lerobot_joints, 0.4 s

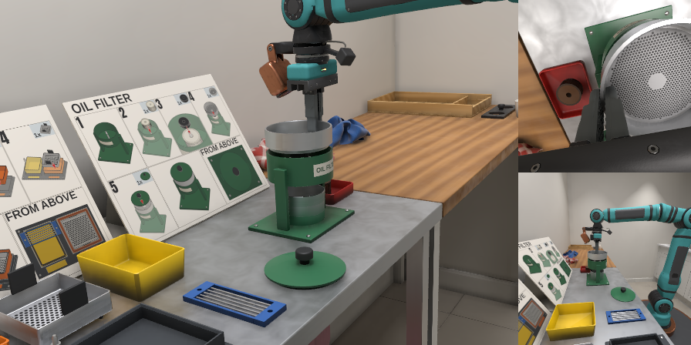R joints 12 -10 106 0 85 -12, 541 -106 181, 0 0 -100, 1 100 0, 5. Camera -23 837 401, 58 -77 -27, -81 -58 -6
{"j1.pos": 12.4, "j2.pos": -10.2, "j3.pos": 105.6, "j4.pos": 0.0, "j5.pos": 84.5, "j6.pos": -12.1, "grip.pos": 4}

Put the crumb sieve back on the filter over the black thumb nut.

{"j1.pos": 12.5, "j2.pos": -10.2, "j3.pos": 105.9, "j4.pos": 0.1, "j5.pos": 84.2, "j6.pos": -12.2, "grip.pos": 0}
